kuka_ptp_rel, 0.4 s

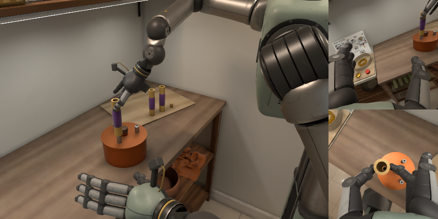R joints 99 23 -106 109 -58 -29 -118, 591 -4 275, 55 21 -81, 34 -94 -1, 26, tips 0 -24 145, 23 87 141, 0 19 146, -23 78 145. L joints -35 10 57 132 -63 12 104, 391 379 307, 91 -38 -16, -41 -82 -39, 126, tips 0 76 145, 23 -74 147, 0 -74 147, -23 -74 147. Torso joints 902. Base. Camera 151 740 722, 29 -83 -48, -94 -33 1

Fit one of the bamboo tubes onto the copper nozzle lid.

R: PTP_REL {A1 -2.16, A2 -0.42, A3 -1.26, A4 -1.06, A5 1.97, A6 -1.97, A7 -1.26}
R: GRIP(11.2)
